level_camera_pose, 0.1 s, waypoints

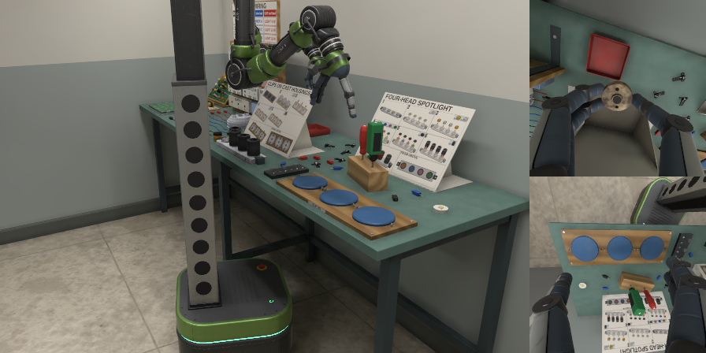R 188 251 1267, 2 99 14, -59 -10 80, 126, tips 0 -75 146, 12 74 147, -12 74 147. L 239 351 2182, 0 100 0, 64 0 -77, 36, tips 0 27 145, 12 -26 146, -12 -25 146. Base. Camera 1380, -1 34 94, 100 2 0
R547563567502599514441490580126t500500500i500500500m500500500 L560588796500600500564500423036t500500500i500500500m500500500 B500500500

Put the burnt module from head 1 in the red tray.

R547563567502599514442490581126 L555612801500600500536500407021t500491497i500508498m500508498
